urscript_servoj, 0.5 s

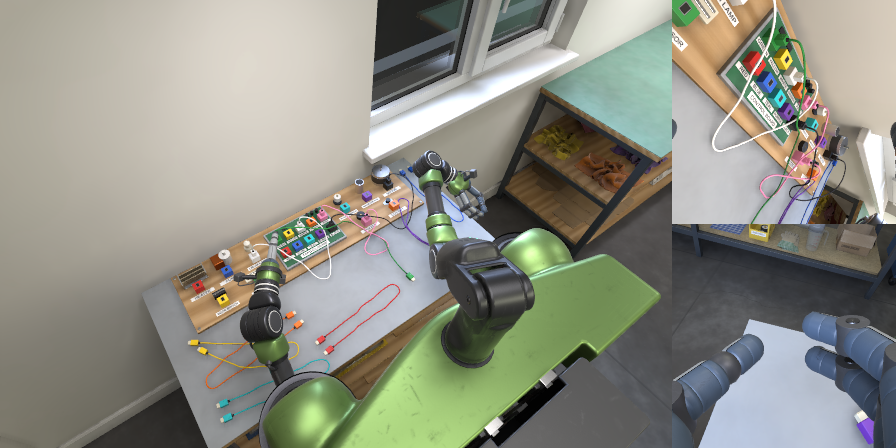R joints 31 36 66 117 103 -1, 408 -612 924, -90 -9 -42, -21 95 24, 24, tips 0 -21 146, 12 20 147, -12 20 147. L joints -7 -2 136 39 -50 144, 564 68 1028, 69 -37 -62, 44 -47 77, 126, tips 0 76 145, 12 -74 147, -12 -74 146. Torso joints 537. Base. Camera -47 254 1995, 51 -33 -79, -56 -83 -2
servoj([0.5326, 0.6362, 1.1510, 2.0384, 1.8061, -0.0245]) # right
rq_move(207) # right
set_thumb([0.000, -0.021, 0.146]) # right
set_index([0.012, 0.020, 0.147]) # right
set_middle([-0.012, 0.020, 0.147]) # right
servoj([-0.1173, -0.0323, 2.3696, 0.6886, -0.8746, 2.5093]) # left
rq_move(0) # left
set_thumb([0.000, 0.076, 0.145]) # left
set_index([0.012, -0.074, 0.147]) # left
set_middle([-0.012, -0.074, 0.146]) # left
set_torso([0.537])
set_base([0.000, 0.000, 0.0000])

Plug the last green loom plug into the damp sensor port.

servoj([0.5339, 0.6376, 1.1475, 2.0399, 1.8041, -0.0234]) # right
rq_move(206) # right
servoj([-0.1204, -0.0317, 2.3693, 0.6847, -0.8741, 2.5113]) # left
set_base([0.000, 0.148, 0.0015])
